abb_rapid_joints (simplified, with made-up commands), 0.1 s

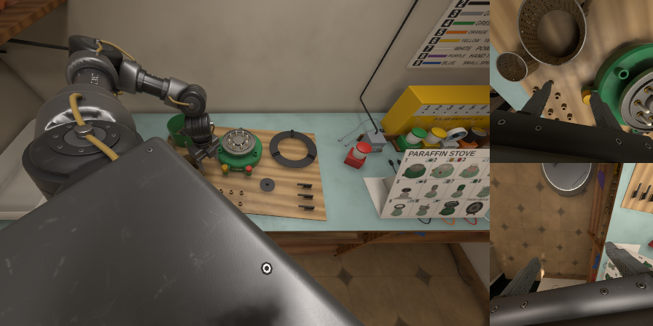R joints 133 43 -113 139 -72 26 -148, 375 -274 444, 0 0 -100, 48 88 0, 110. L joints 71 75 -106 119 -62 -20 40, 325 463 136, 0 1 -100, 100 1 0, 66. Torso joints 895. Base. Head 43 56. Camera 102 50 779, 41 39 -83, 69 -73 0
T_ROB_R: MoveAbsJ [133.1,43.3,-113.2,138.6,-72.2,25.9,-148.3], v10, fine, tool0;
T_ROB_R: g_MoveTo 110.0;
T_ROB_L: MoveAbsJ [71.2,75.0,-105.5,118.7,-61.7,-20.2,39.9], v10, fine, tool0;
T_ROB_L: g_MoveTo 65.6;
Set_torso [895.2];
Set_base [0.0,0.0,0.0];
Set_head [43.5,55.6];

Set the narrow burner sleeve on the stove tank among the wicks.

T_ROB_R: MoveAbsJ [133.1,43.3,-113.2,138.6,-72.2,25.8,-148.2], v10, fine, tool0;
T_ROB_L: MoveAbsJ [66.0,80.8,-107.0,125.0,-56.8,-25.3,37.5], v400, fine, tool0;
T_ROB_L: g_MoveTo 71.0;
Set_base [-0.2,0.0,0.0];
